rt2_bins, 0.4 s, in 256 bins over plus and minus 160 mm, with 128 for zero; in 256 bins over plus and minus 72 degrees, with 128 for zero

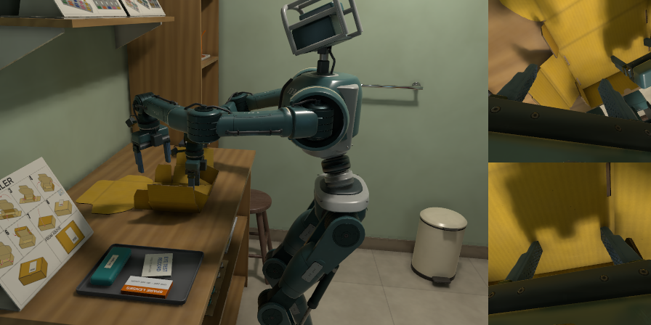R 466 -60 15, 2 0 -100, 4 -100 0, 90. L 556 114 168, -5 -11 -99, -63 -77 11, 94. Base. Camera 111 1383 649, 11 -94 -34, -99 -12 2

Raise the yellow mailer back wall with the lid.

0 128 128 128 128 128 128 46 150 137 97 134 125 63 0 128 128 128
